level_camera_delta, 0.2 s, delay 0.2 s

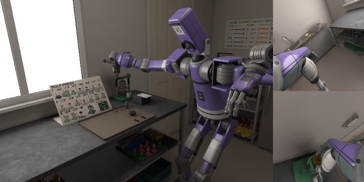R -201 389 1764, 0 100 0, 12 0 99, 24, tips 5 26 122, 24 66 125, 6 64 124, -10 43 56. L 370 289 686, 0 100 0, 84 0 55, 96, tips 15 12 123, 21 -106 124, 4 -106 125, -13 -107 122. Base. Camera 611, -1 29 96, 100 3 0

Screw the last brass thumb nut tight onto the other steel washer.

R498500500499422500506t500497500i500504500m500503500r500500500 L500500500 B500500500
